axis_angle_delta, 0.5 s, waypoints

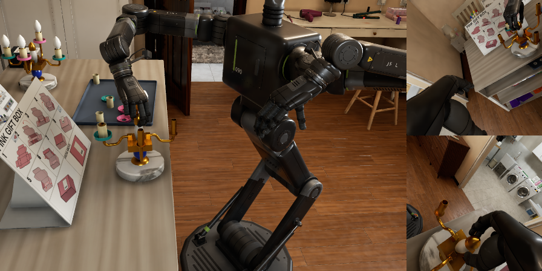R 426 -77 1046, 0 -1 -100, -7 100 -1, 32, tips 14 23 124, 24 70 125, 7 70 125, -10 40 66, -21 39 60. L 236 340 1183, 1 0 -100, -94 33 -1, 96, tips 15 12 123, 21 -106 124, 4 -106 125, -13 -107 122, -28 -104 102. Base. Camera 857 911 1652, -48 -70 -52, -84 54 5

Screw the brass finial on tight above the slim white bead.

right position: 0.0 0.1 0.0; rotation: 0.00 0.00 1.00 55.6; gripper: 3.1; thumb: 0.0 0.0 0.0; index: 0.0 0.0 0.0; middle: 0.0 0.0 0.0; ring: 0.0 0.0 0.0; little: 0.1 -0.1 -0.1
left position: 0.0 0.1 -0.1; rotation: -0.89 0.43 -0.16 0.1
base: 0.0 0.1 0.0
